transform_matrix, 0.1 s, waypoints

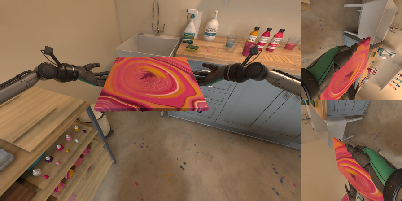R 635 -192 222, 52 84 14, 43 -11 -90, 15, tips 69 88 87, 30 115 118, 5 122 125, -19 114 119, -43 97 103. L 635 187 221, 50 -85 14, -43 -11 90, 16, tips 69 -87 87, 30 -114 118, 5 -122 125, -19 -115 119, -42 -97 103. Base. Head 0 38. Camera 127 0 489, 73 0 -68, 0 -100 0
right matrix: 0.742 0.427 0.517 0.635 -0.523 -0.114 0.845 -0.192 0.420 -0.897 0.139 0.222; gripper: 0.015; thumb: 0.069 0.088 0.087; index: 0.030 0.115 0.118; middle: 0.005 0.122 0.125; ring: -0.019 0.114 0.119; little: -0.043 0.097 0.103
left matrix: 0.750 -0.430 0.502 0.635 0.509 -0.109 -0.854 0.187 0.422 0.896 0.137 0.221; gripper: 0.016; thumb: 0.069 -0.087 0.087; index: 0.030 -0.114 0.118; middle: 0.005 -0.122 0.125; ring: -0.019 -0.115 0.119; little: -0.042 -0.097 0.103
base: 0.000 0.000 0.000
head: -0.001 0.663

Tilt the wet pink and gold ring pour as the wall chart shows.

right matrix: 0.739 0.430 0.519 0.633 -0.525 -0.116 0.843 -0.192 0.423 -0.895 0.140 0.224; gripper: 0.014; index: 0.030 0.114 0.118; middle: 0.006 0.120 0.125; little: -0.042 0.096 0.104
left matrix: 0.742 -0.436 0.509 0.633 0.518 -0.110 -0.849 0.187 0.426 0.893 0.144 0.222; gripper: 0.015; index: 0.030 -0.114 0.119; middle: 0.007 -0.120 0.126; ring: -0.020 -0.116 0.119
base: 0.001 0.000 0.000
head: -0.010 0.663
